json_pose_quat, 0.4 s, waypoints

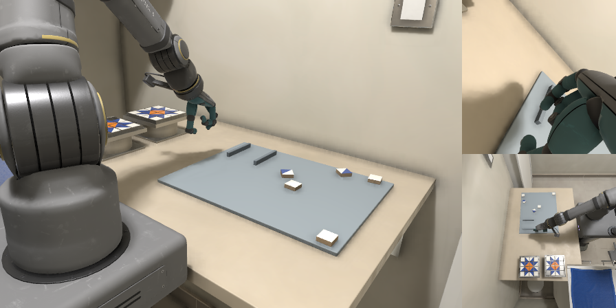R 482 161 75, 0 0 -100, 100 -3 0, 21, tips 13 16 91, 14 63 92, 5 37 62. Base. Camera -129 -400 346, 74 57 -36, 62 -78 3
{"arm": {"position": [0.482, 0.161, 0.075], "rotation": [0.001, -0.718, -0.696, -0.002], "gripper": 0.021, "thumb": [0.013, 0.016, 0.091], "index": [0.014, 0.063, 0.092], "middle": [0.005, 0.037, 0.062]}, "base": [0.000, 0.000, 0.000]}

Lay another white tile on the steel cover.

{"arm": {"position": [0.497, 0.001, 0.063], "rotation": [0.001, -0.726, -0.688, -0.002], "index": [0.013, 0.063, 0.091], "middle": [0.005, 0.036, 0.062]}, "base": [0.000, 0.000, -0.001]}
